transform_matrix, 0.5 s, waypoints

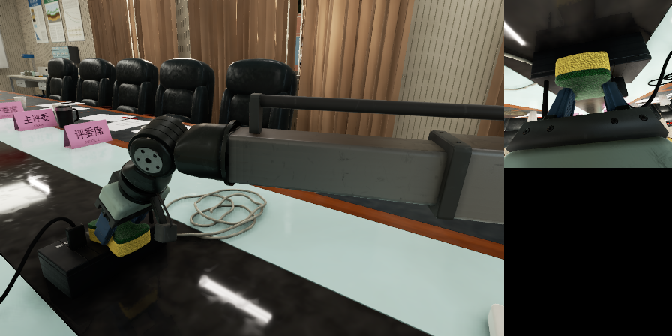R 495 949 79, 42 46 -78, -74 67 0, 47. Camera -5 789 359, 93 -15 -33, -15 -99 1
matrix: -0.524 -0.740 0.421 0.495 -0.578 0.672 0.462 0.949 -0.625 -0.001 -0.781 0.079; gripper: 0.047

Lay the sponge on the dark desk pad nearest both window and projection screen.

matrix: -0.527 -0.740 0.418 0.534 -0.580 0.673 0.459 0.979 -0.621 0.000 -0.784 0.077; gripper: 0.045
